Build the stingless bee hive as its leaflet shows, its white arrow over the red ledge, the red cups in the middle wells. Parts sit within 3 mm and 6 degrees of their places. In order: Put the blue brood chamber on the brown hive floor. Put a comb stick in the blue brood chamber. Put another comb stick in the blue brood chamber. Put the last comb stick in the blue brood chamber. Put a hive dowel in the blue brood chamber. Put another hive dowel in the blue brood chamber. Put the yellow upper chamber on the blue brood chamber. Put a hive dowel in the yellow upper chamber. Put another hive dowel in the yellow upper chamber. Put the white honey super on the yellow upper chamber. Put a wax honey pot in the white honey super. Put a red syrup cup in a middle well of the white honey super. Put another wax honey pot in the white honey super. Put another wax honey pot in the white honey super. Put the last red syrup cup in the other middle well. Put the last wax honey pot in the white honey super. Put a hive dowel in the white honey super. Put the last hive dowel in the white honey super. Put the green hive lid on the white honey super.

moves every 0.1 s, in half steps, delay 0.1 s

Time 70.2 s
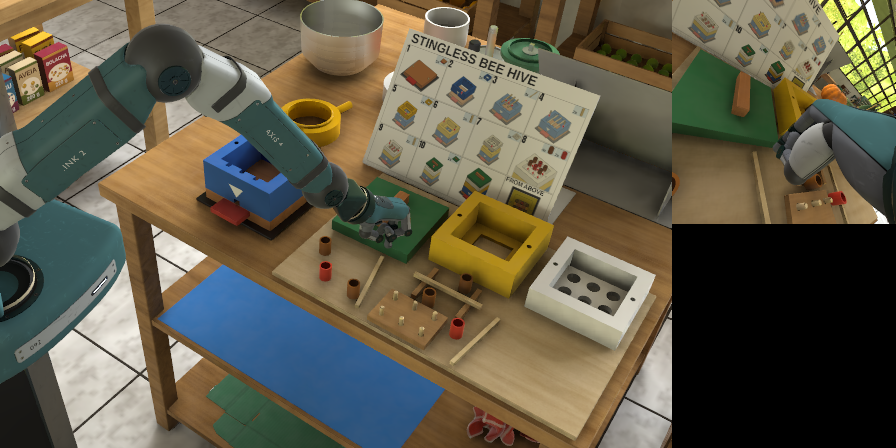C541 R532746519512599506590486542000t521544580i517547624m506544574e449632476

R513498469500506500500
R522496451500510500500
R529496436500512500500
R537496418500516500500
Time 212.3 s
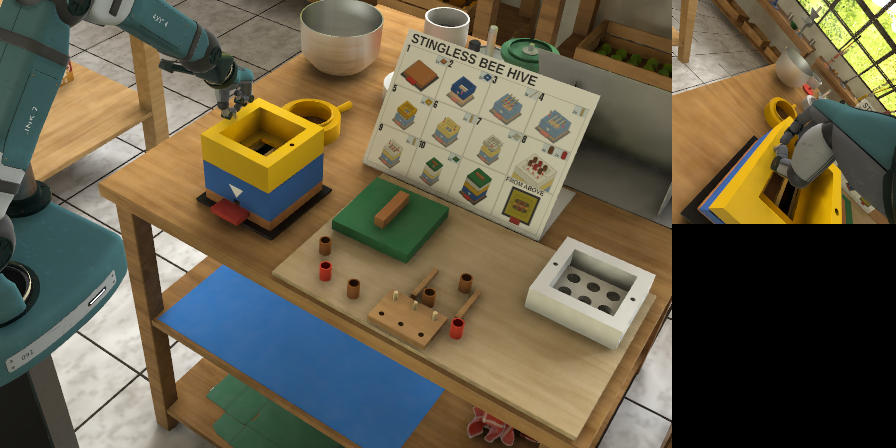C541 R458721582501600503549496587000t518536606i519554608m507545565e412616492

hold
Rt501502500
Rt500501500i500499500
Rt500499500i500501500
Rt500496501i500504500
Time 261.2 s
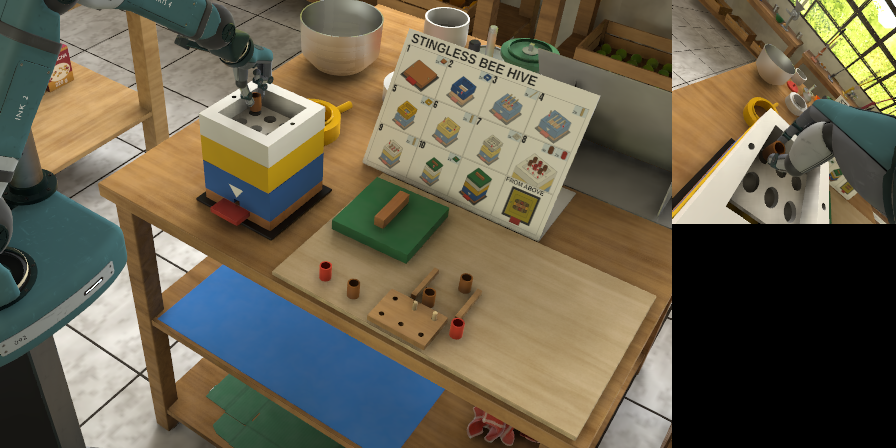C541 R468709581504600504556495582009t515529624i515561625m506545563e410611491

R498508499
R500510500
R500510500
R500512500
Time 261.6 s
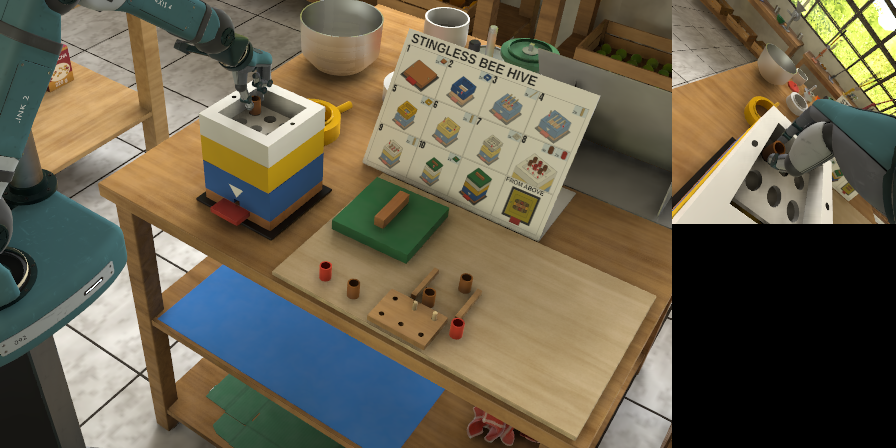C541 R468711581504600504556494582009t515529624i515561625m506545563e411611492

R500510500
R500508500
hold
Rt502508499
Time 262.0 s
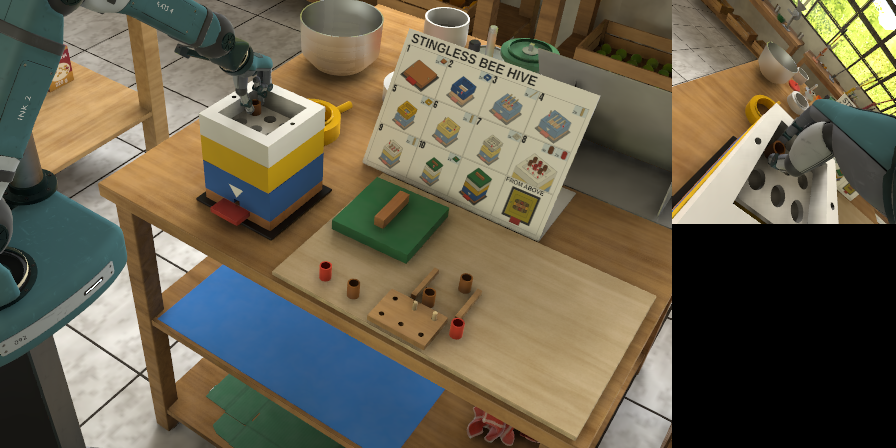C541 R468713581504600504556494582009t515529624i515561625m506545563e411612492

hold
hold
Rt500504499i500496499
Rt499500500i500499500
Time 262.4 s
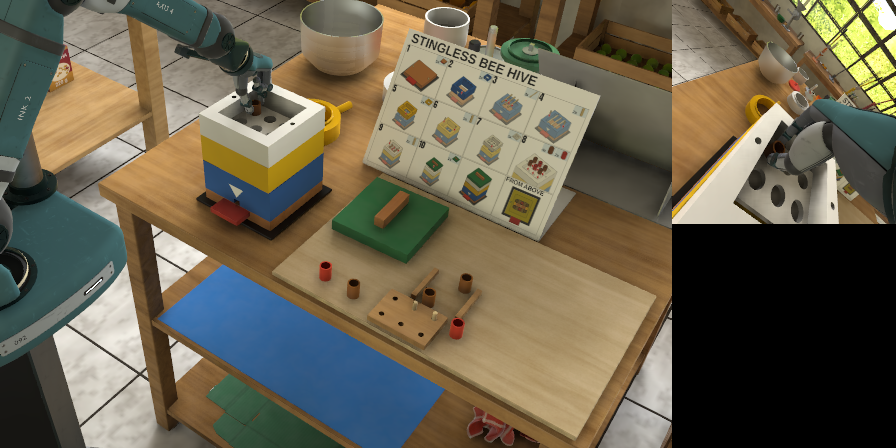C541 R468712581504600504556494582009t516529625i515562626m506545563e411612492

Rt499498500i500502500
Rt500496500i500504500
hold
Ri500504500m500500501
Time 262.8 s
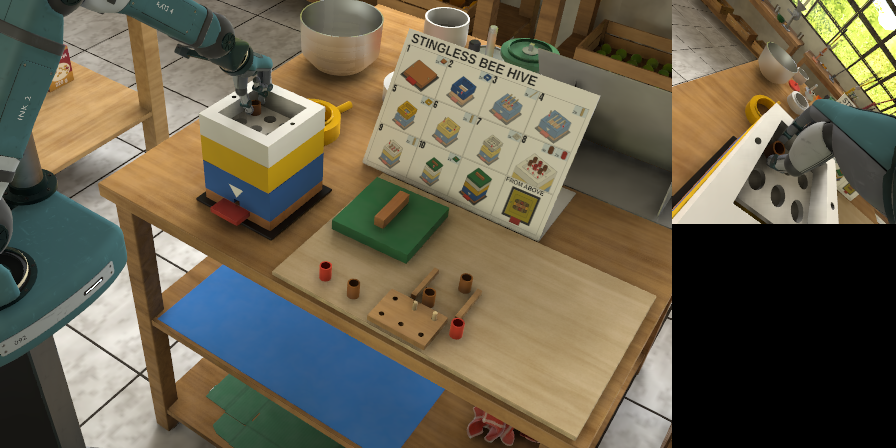C541 R468712581504600504556494582015t516526625i515565626m506545563e411612492

Rt500501500m500501503
Rm500499507
R498500499m500499504
Rm500499506
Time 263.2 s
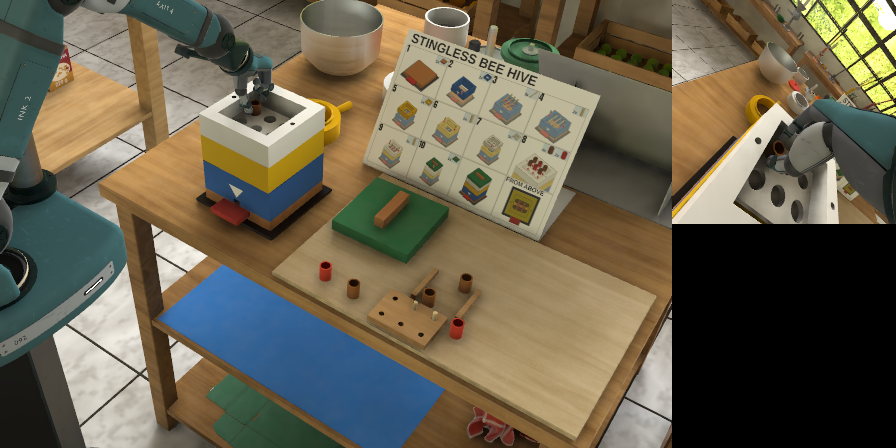C541 R468712580504600504556494582015t516526625i515568626m507544569e411612492

Rt499500500m500499505
R499500497m500499504
R497496496m500500502
R499490497m500500501
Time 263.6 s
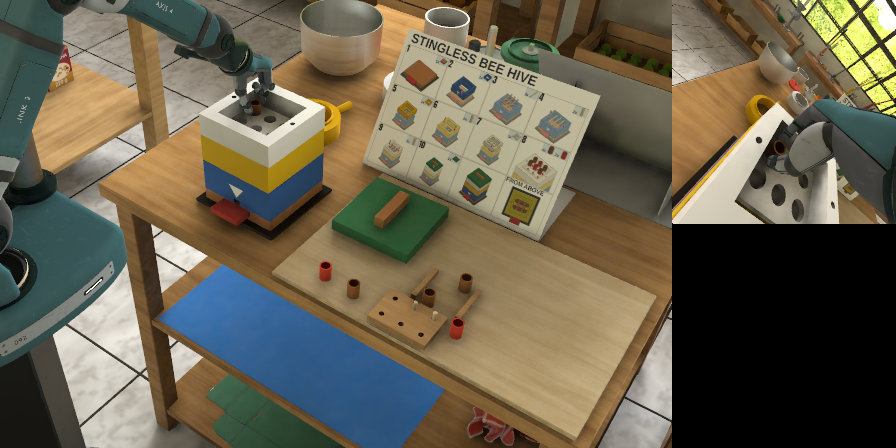C541 R468712580504600504556494582014t515526625i515568626m507543573e411612492

R498482499
R500476500
R501468498t500493500i500506500
R503460495
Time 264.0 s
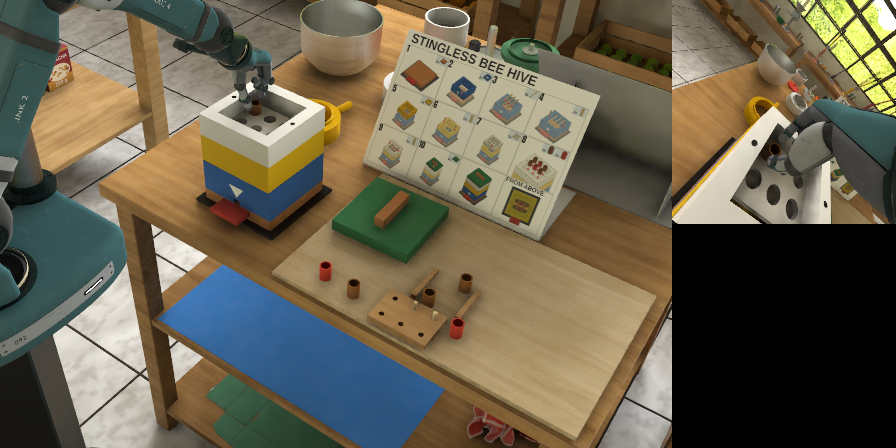C541 R468708580504600504556494582016t515525625i515569626m507543574e410610490

R507460486500502500500
R514470471500504500500
R524480451500508500500
R536490431500514500500
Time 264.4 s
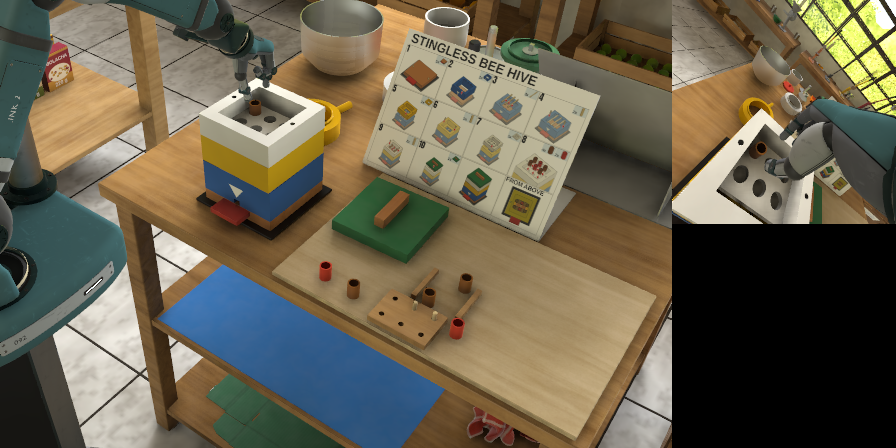C541 R471701575505600504559494581024t515520625i515574626m507543574e408607485

R544496414499518502500
R551500405499520502500
R552502401500520500500
R552506403500520500500
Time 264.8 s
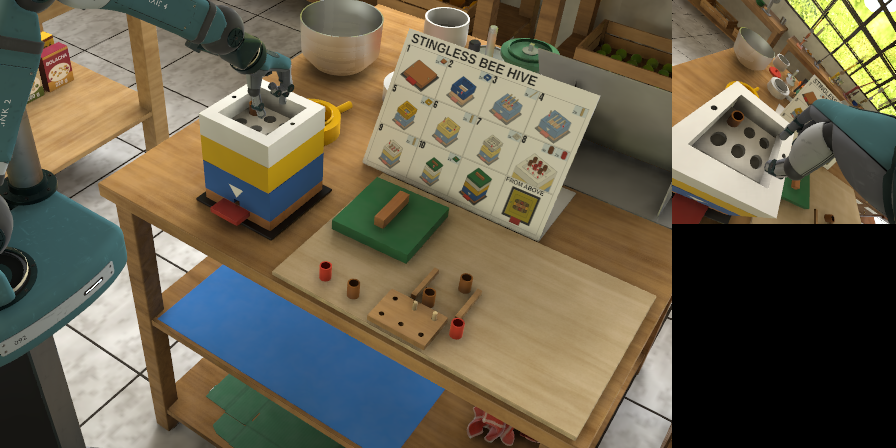C541 R480701556504600504569494572024t515520625i515574626m507543574e408604477

R545518411500518500500
R541536420497516501500
R540556426497516501500
R539572428500516500500
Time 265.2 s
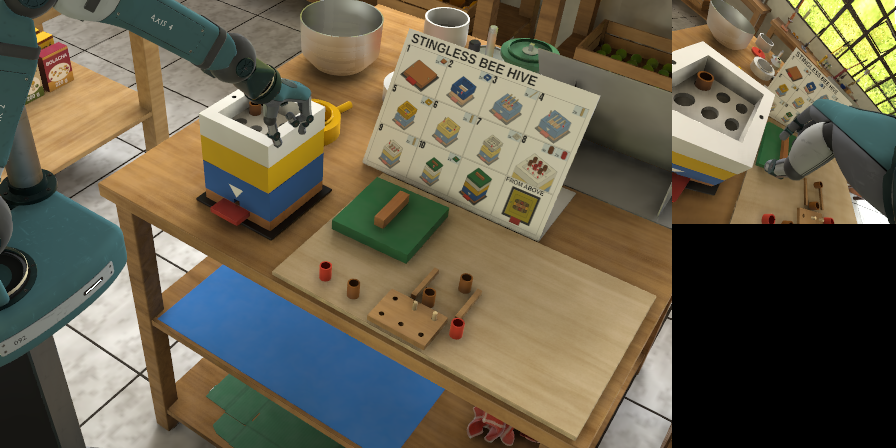C541 R488708540504600503578495563024t515520625i515574626m507543574e411604474

R538582427500516500500
R538582427500516500500
R538582427500516500500
R537580429500516500500
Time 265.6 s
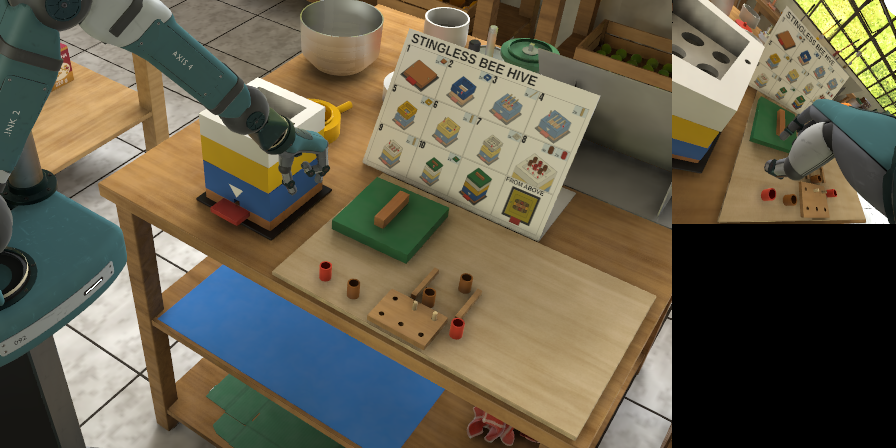C541 R496725526504600502585495553024t515520625i515574626m507543574e420608475

R535576432500516500500
R532570438501514498500
R526562446499512497500
R520552459498508499500
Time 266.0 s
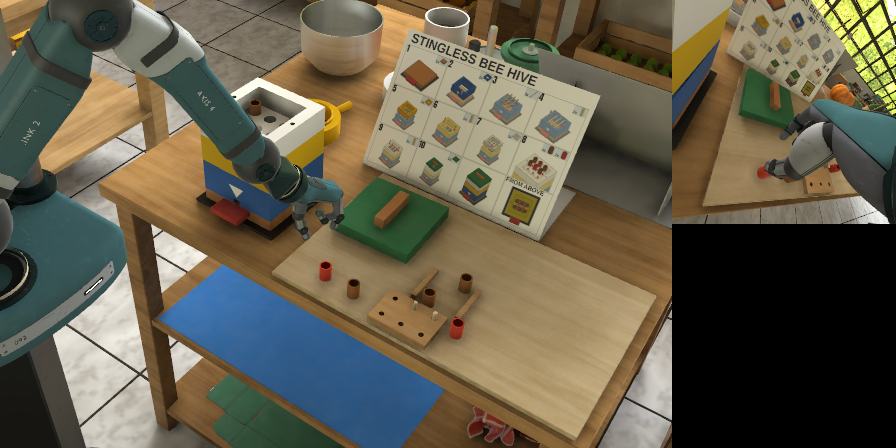C541 R502739514505600502590495544024t515520625i515574626m507543574e431615475

R514540471500506500500
R510530480500504500500
R505518489
hold
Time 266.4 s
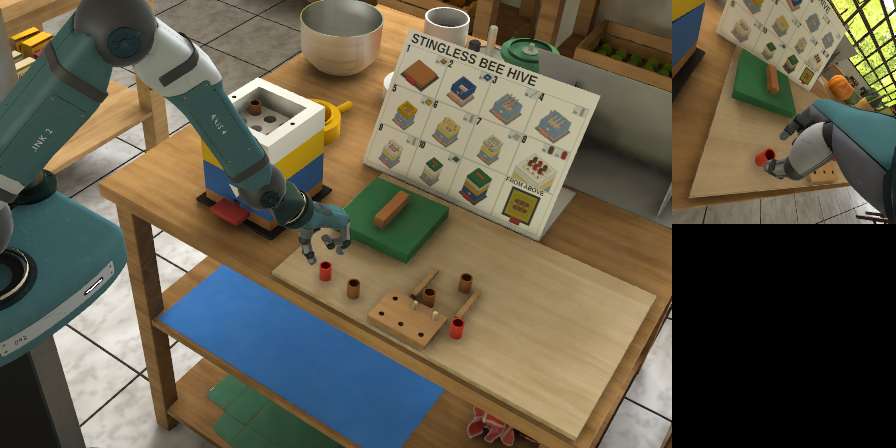C541 R504746510505600502591495541024t515520625i515574626m507543574e436619475

hold
hold
R501508498
R501516498
R499522497
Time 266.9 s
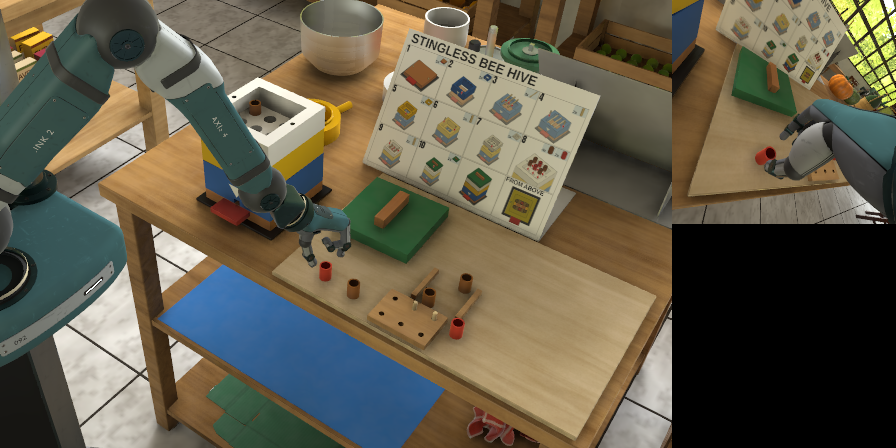C541 R504747510505600502591495541024t515520625i515574626m507543574e437620475

R498522499
R498520499
R500516500
hold
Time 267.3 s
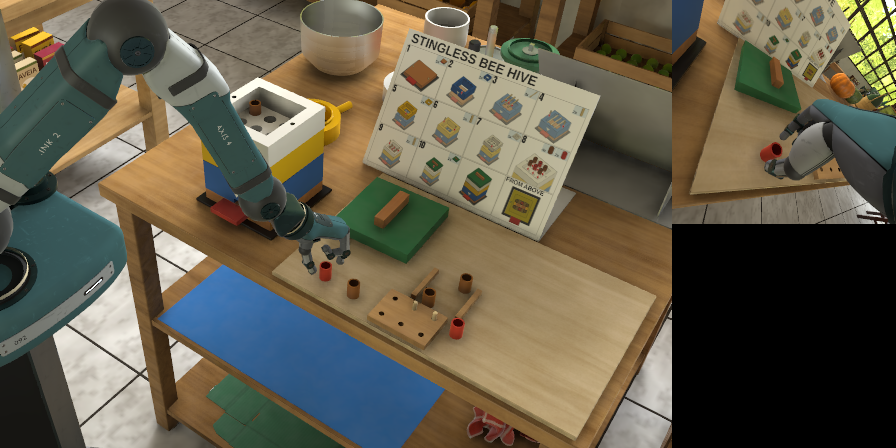C541 R504752509505600502591495541024t515520625i515574626m507543574e439623476

hold
hold
Rt500506500i500494500
hold
Rt500506500i500494500
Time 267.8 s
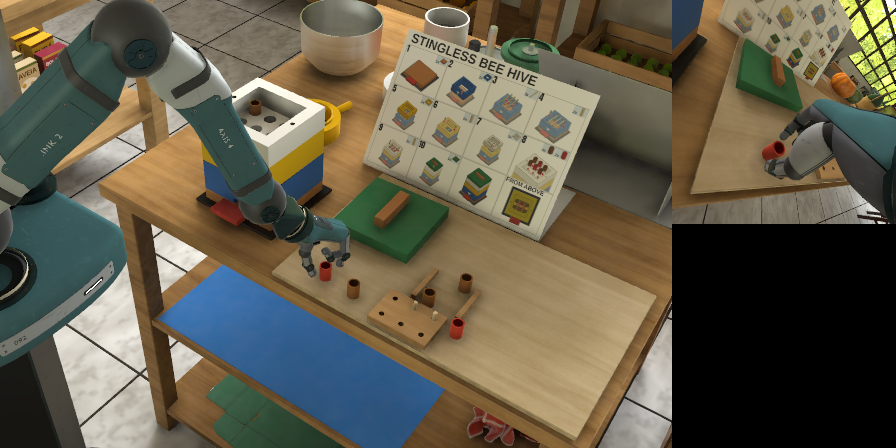C541 R504752509505600502591495541020t515522625i515571626m507543574e439623476

Rt500505500i500494500
Rt500505500i500494500
Rt500505500i500494500
Rt500505500i500493500
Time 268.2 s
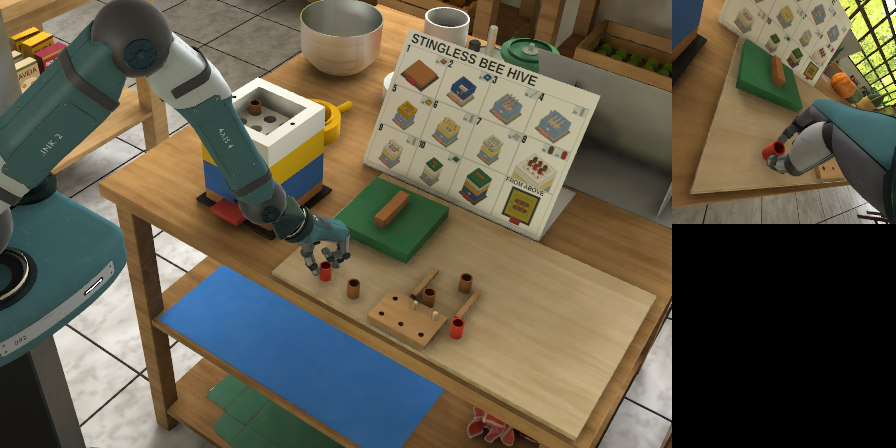C541 R504752509505600502591495541010t515528625i516564626m507543574e439623476

Rt500502499i500496499
Rt500506498i501493497m500500499
Rt501508497i502491496m500500497
Rt501509498i501493498
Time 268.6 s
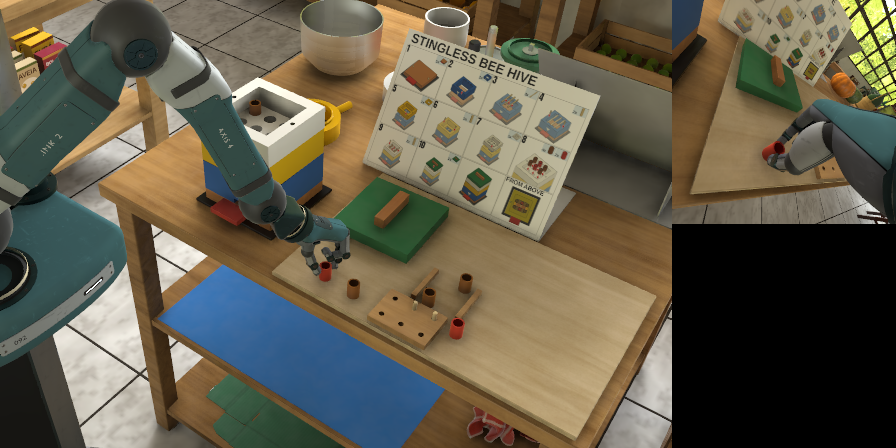C541 R504752509505600502591495541009t515529625i515561625m507543573e439623476

Rt501510498i501492498m500500497
Rm500500497
Rt500508498m500500497
hold
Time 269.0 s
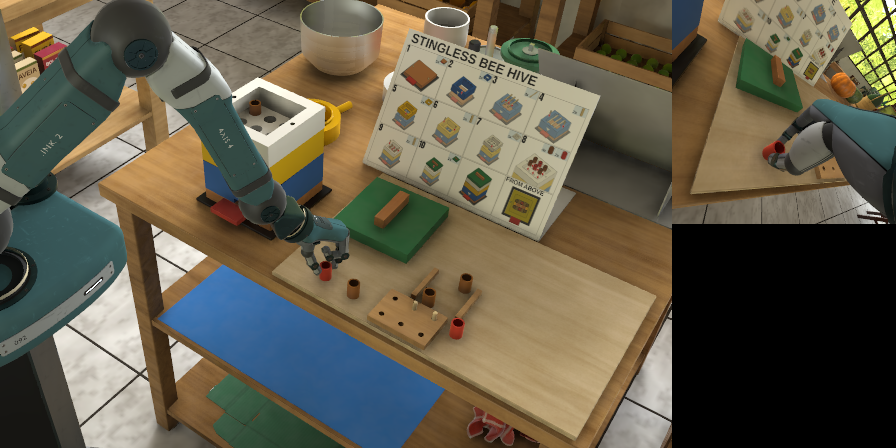C541 R504752509505600502591495541008t515530624i515562625m507543569e439623476

R500496500m500500497
R500492500
R499482502
R497472507t501509498m500500497
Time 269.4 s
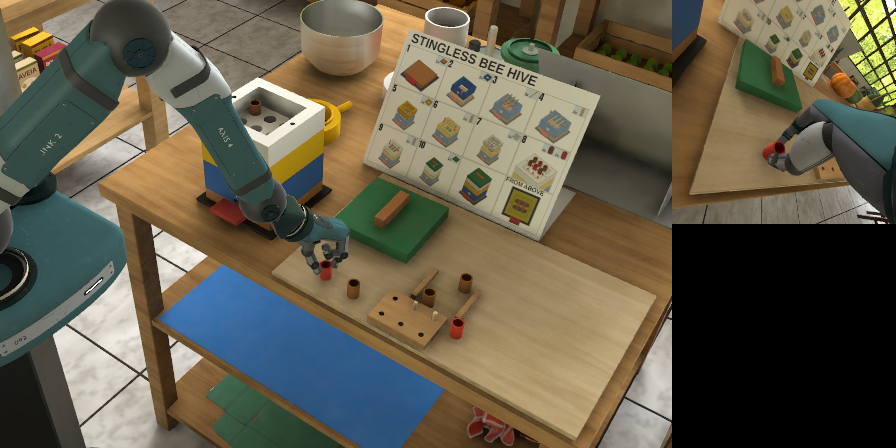C541 R504751510505600502591495541008t515529624i515562625m507544566e438622476

R492458516500496500500
R486444529500494500500
R481430544500490500500t501508498m500501499
R476418555500488500500
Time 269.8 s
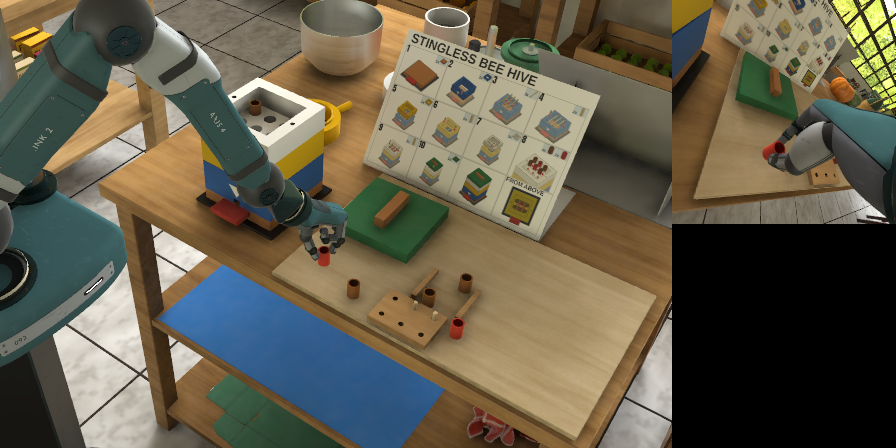C541 R502742514505600502590495544008t515530624i515562625m507544564e431615475

R473412560500486500500
R471410564500486500500
R473410565500486500500
R473410565500486500500
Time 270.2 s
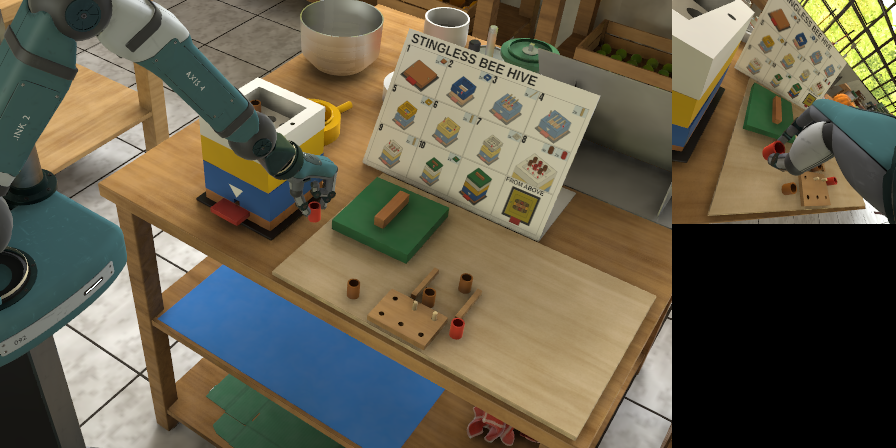C541 R497724526505600502585494553009t515529624i515562625m507545563e419608474

R471410564500486500500
R471412564500486500500
R471420564499488502500
R471432564501488503500
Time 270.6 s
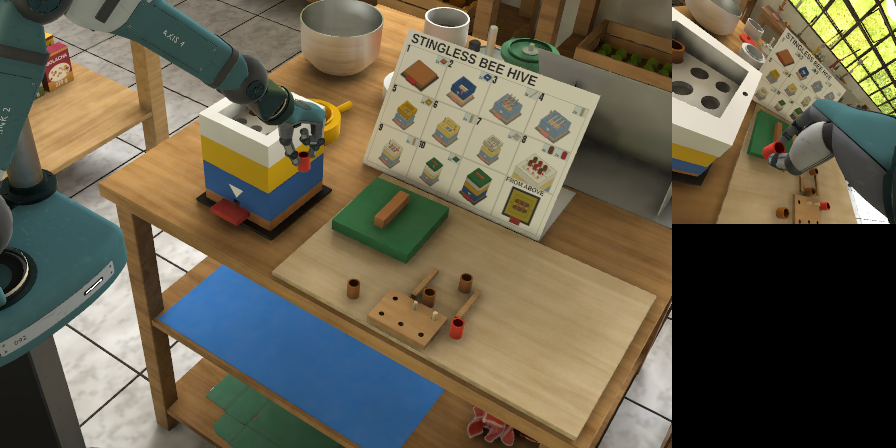C541 R491705538505600503579494561009t515529624i515562625m507545563e410603473

R470452570500486500500
R465472581500484500500
R462488588500482500500
R459496594500482500500
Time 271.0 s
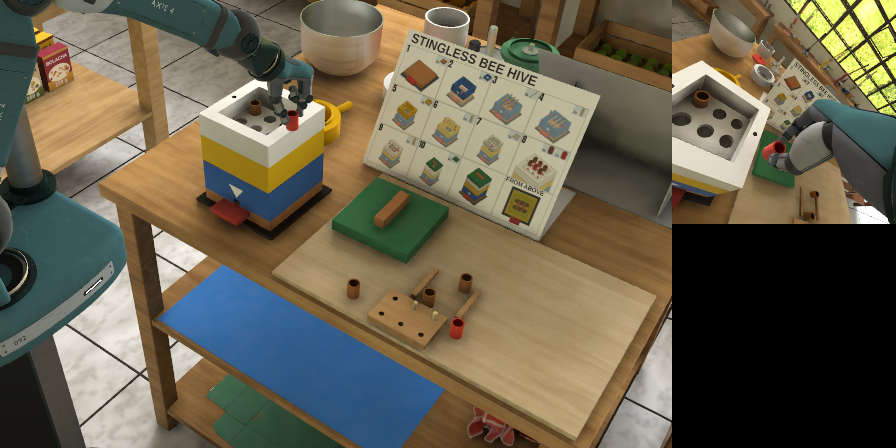C541 R485696553504600503572495569009t515529624i515562625m507545563e409604477

R460500587502484501500
R465504576502486501500
R473510560503490499500
R479522543501492498500
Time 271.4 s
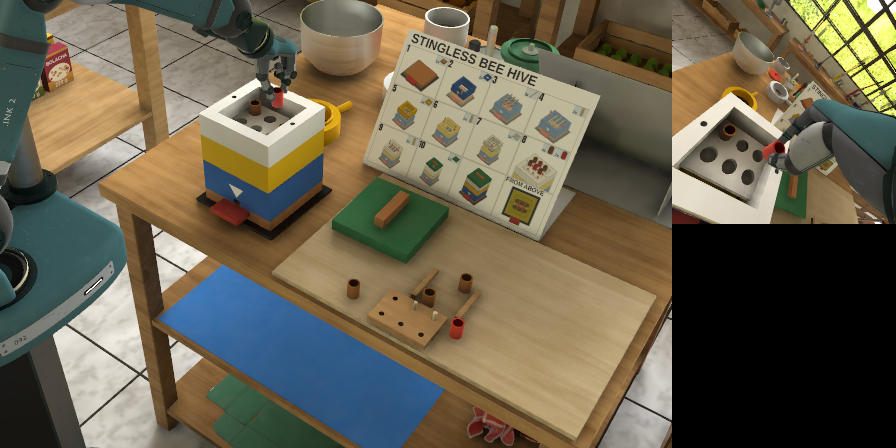C541 R478697570504600503564495577009t515529624i515562625m507545563e410607484

R487534527
R493546514500498500500
R495546506
R497536501
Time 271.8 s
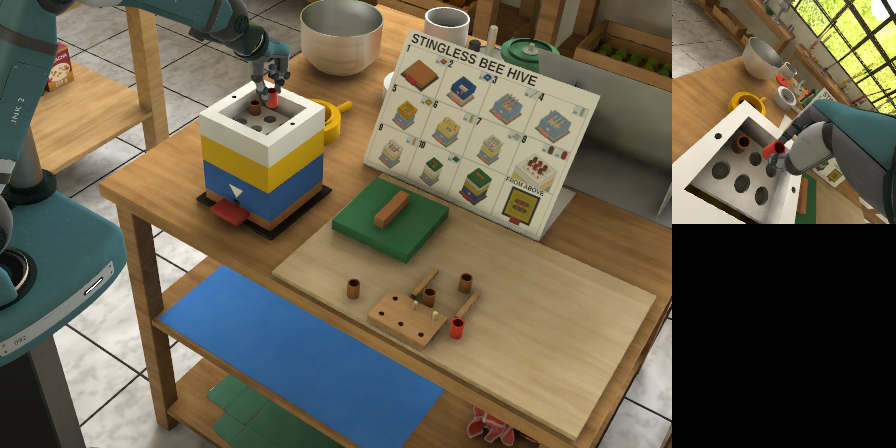C541 R476704575504600503562495579009t515529624i515562625m507545563e412610488

R498522499
hold
hold
hold
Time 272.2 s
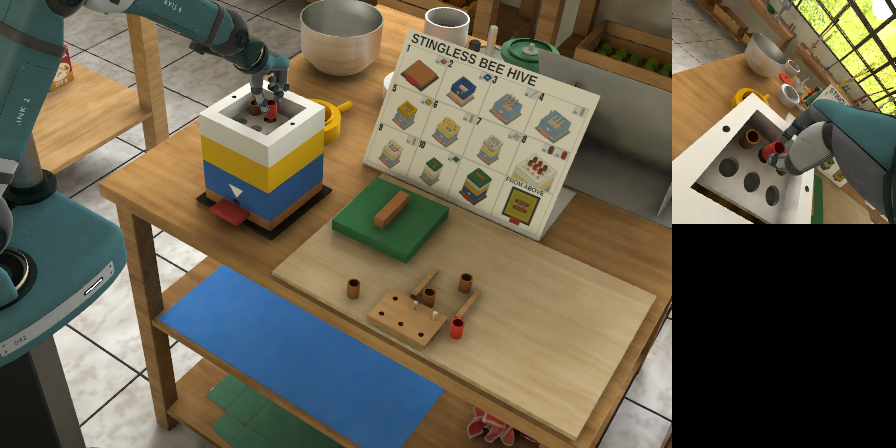C541 R476708575504600504562495579009t515529624i515562625m507545563e412611489

R500500500
R498504499499500502500
R497506501496500503500
R497508501
R500510500
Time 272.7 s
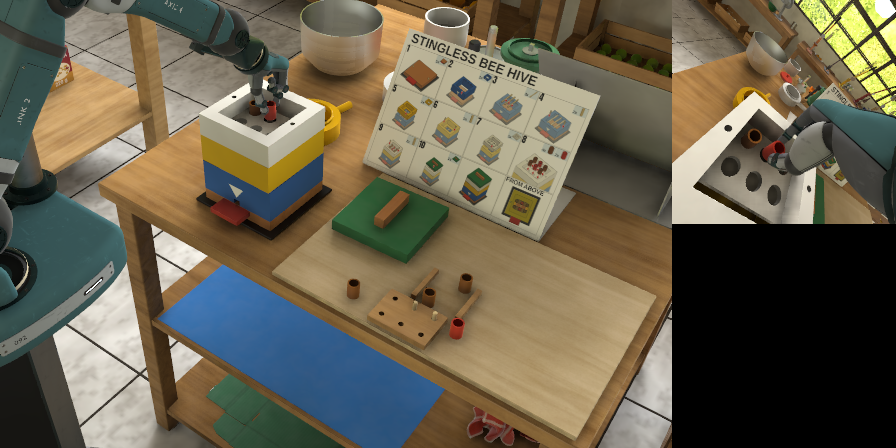C541 R476709575502600502562497579009t515529624i515562625m507545563e413611490

R501510498
R501510498
R500510500
R498508499
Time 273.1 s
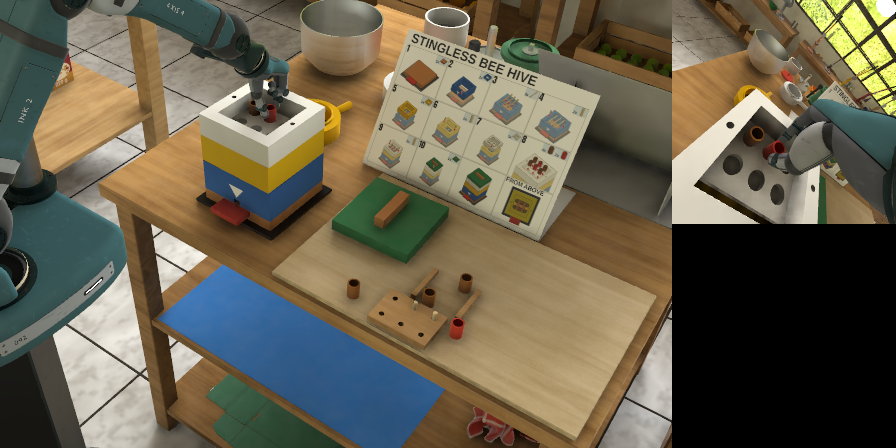C541 R476712575502600502562497579009t515529624i515562625m507545563e414612491

hold
hold
R500498500
hold
Rt500504499i501496499
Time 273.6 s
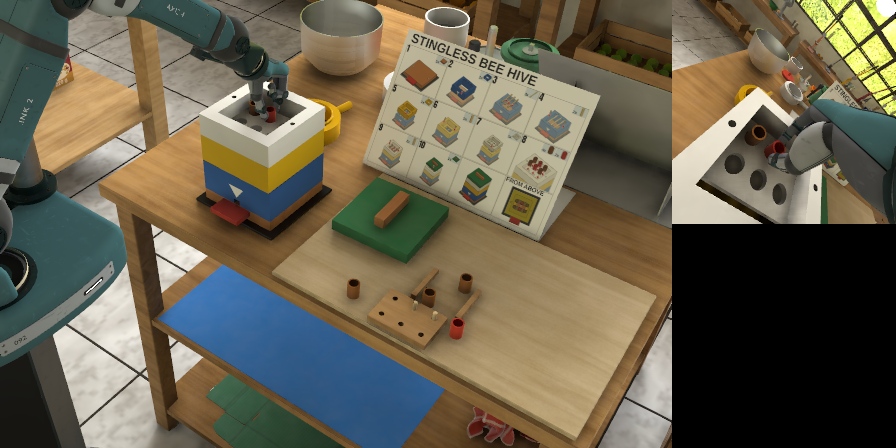C541 R476712575502600502562497579009t515529624i515562625m507545563e414612491

Rt500499500i500499500
Rt500498500i500502500
R500500500t500496500i499504500
Ri500504500
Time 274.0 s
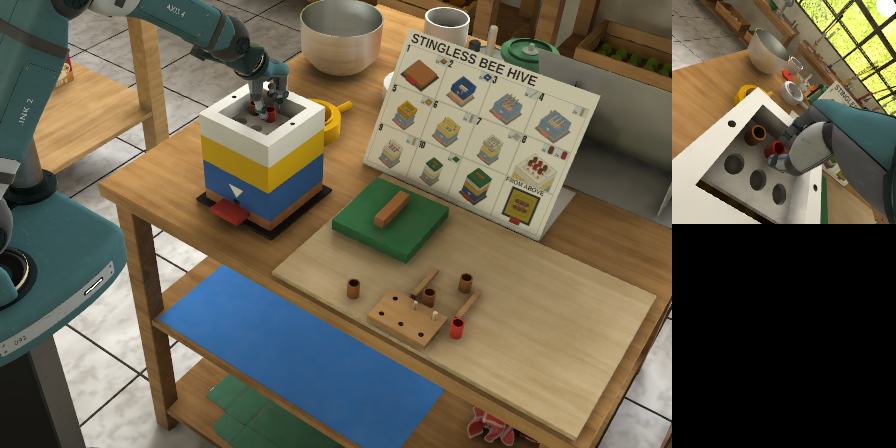C541 R476712575502600502562497579012t515527625i515564626m507545563e414612491

Ri500504500m500500501
Rt501500500m500500502
Rt500501500m500498507
Rm499498508
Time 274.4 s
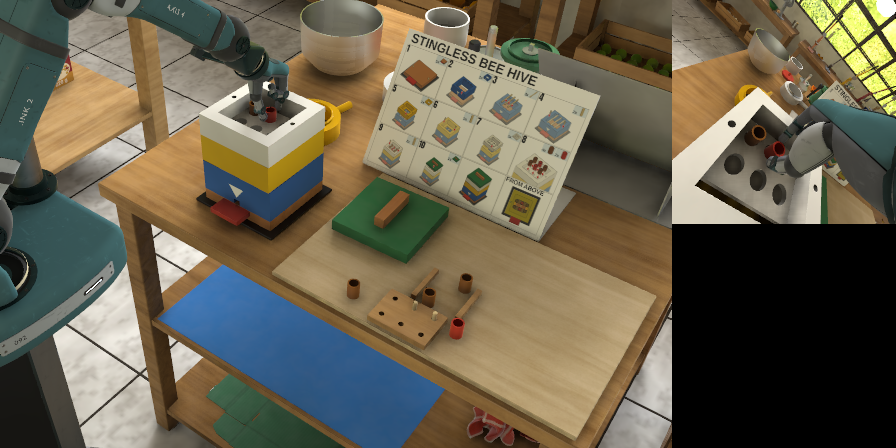C541 R476712575502600502562497579016t515525625i515568626m507544566e414612491

Rm499499507
R499500497m499501504
R497500496m500500502
R497496496m500501502
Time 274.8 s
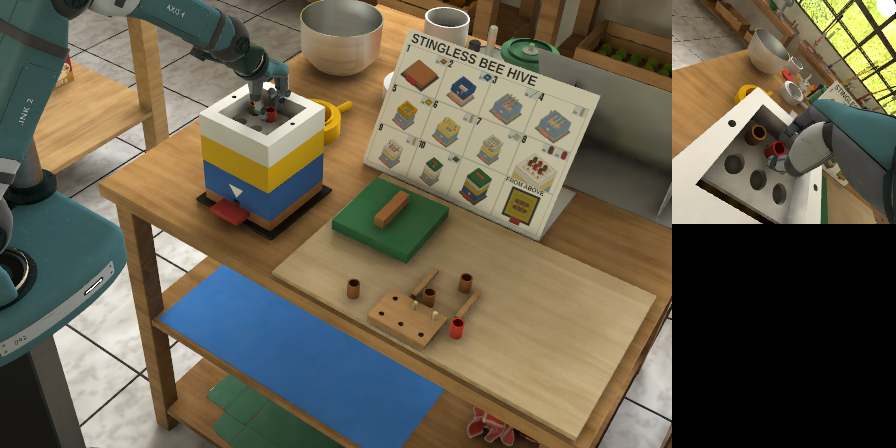C541 R475712575502600502562497579015t515526625i515568626m506543573e413612491

R498490499
R500482500
R500476500
R501468498t500494500i500506500
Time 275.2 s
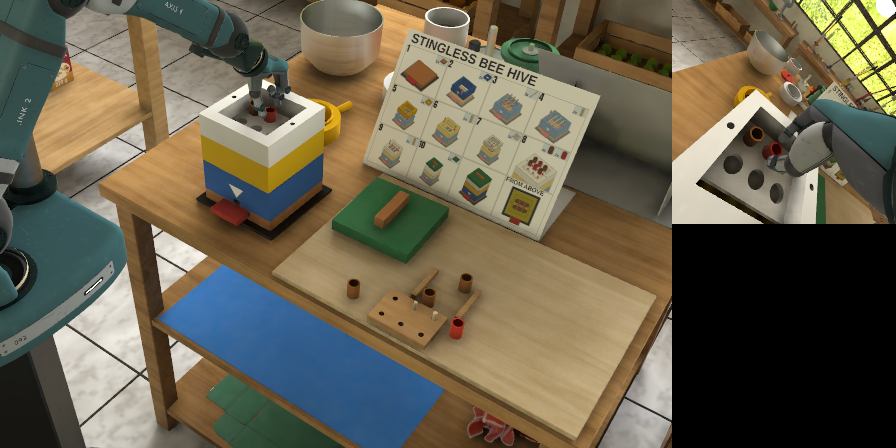C541 R475709574502600502562497579015t515526625i515568626m506543574e413611489

R503460493500502500500
R509462482500504500500
R516472468500506500500
R527484449500510500500t500499500
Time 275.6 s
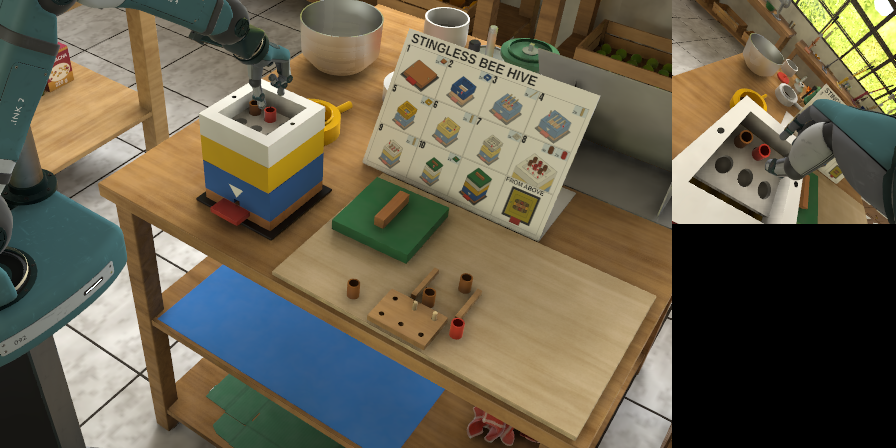C541 R477702571503600502563496577024t515520625i515574626m506544574e411608485

R538494430500514500500
R545500415500518500500
R549506408500520500500
R549518408500520500500
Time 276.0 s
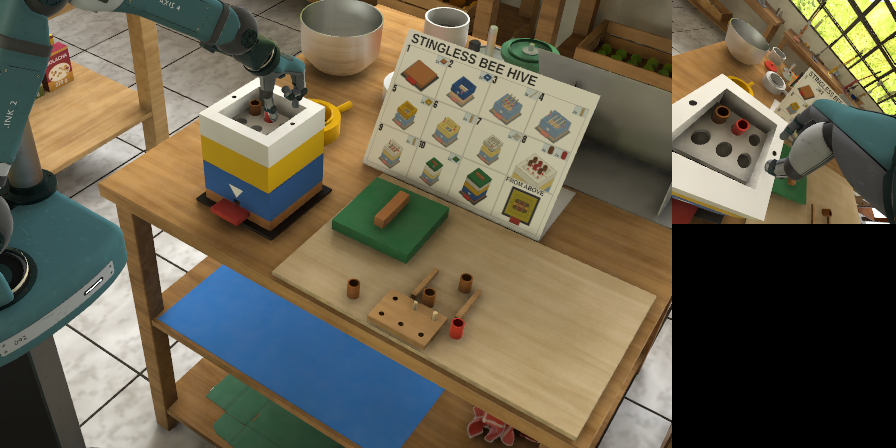C541 R486702555503600503572496569024t515520625i515574626m506544574e411605479

R547536412500518500500
R547552416501518498500
R547562416501518498500
R545566415500518500500
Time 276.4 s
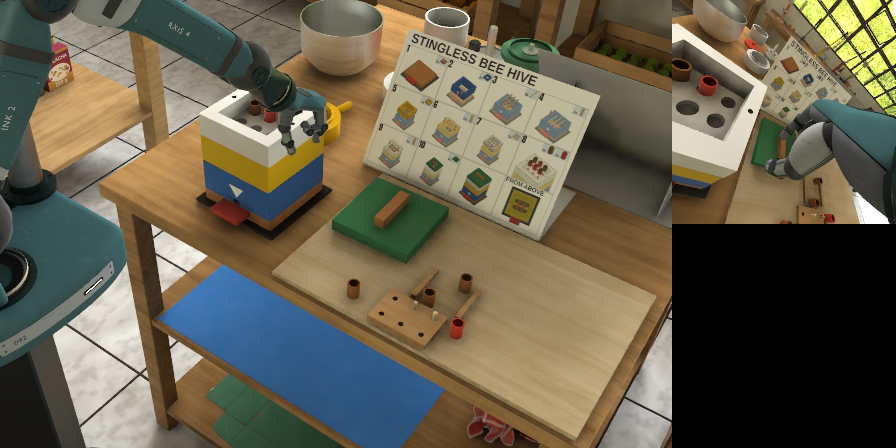C541 R495711538504600503581495559024t515520625i515574626m506544574e416606475

R545568415500518500500
R545568417500518500500
R545566417501518498500
R544566414499518497500
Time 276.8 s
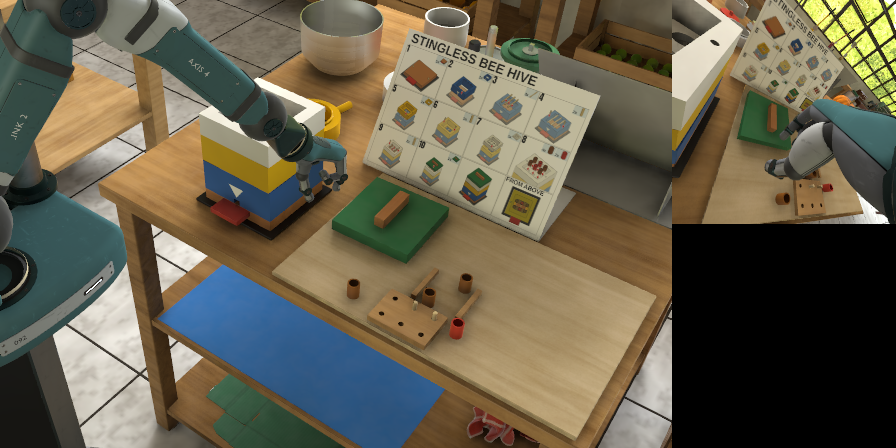C541 R504725522504600503588495548024t515520625i515574626m506544574e425610474

R544566414498518499500
R541562420500518500500
R538556430501516498500
R531550440499512497500
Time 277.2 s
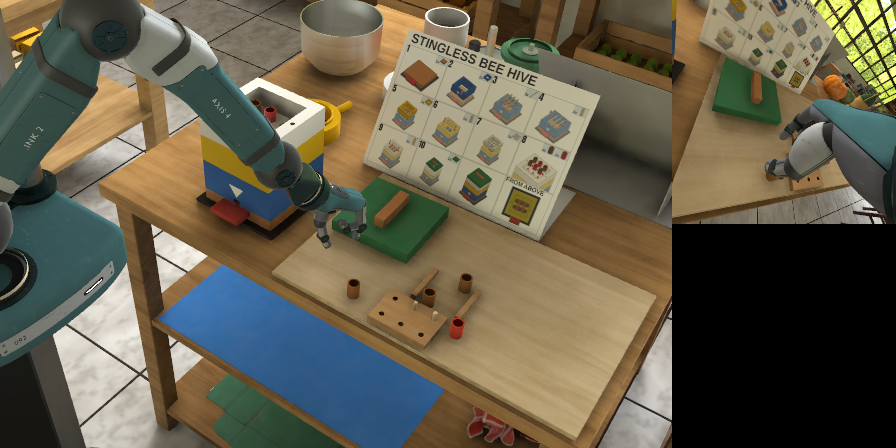C541 R512738507504600502593495536024t515520625i515574626m506544574e435617472

R524542451498510499500
R517534466
R511526477500504500500
R506518487
